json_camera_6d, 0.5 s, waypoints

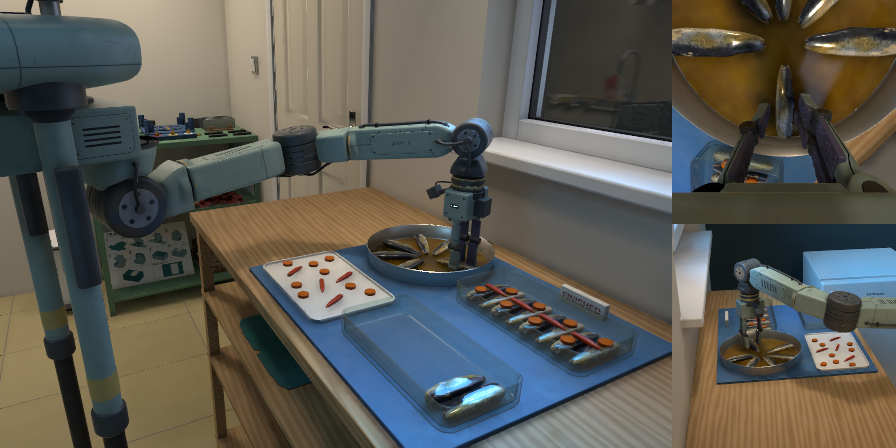R 254 69 1033, -1 94 34, 68 -25 69, 36. Base. Camera 451, 0 -94 -34
{"arm": {"position": [0.254, 0.069, 1.033], "rotation": [-0.735, -0.235, 0.636, 0.678, -0.245, 0.693], "gripper": 0.036}, "base": [0.000, 0.000, 0.000]}

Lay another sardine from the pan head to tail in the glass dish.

{"arm": {"position": [0.254, 0.069, 1.033], "rotation": [-0.735, -0.235, 0.636, 0.678, -0.245, 0.693], "gripper": 0.021}, "base": [0.000, 0.000, 0.000]}
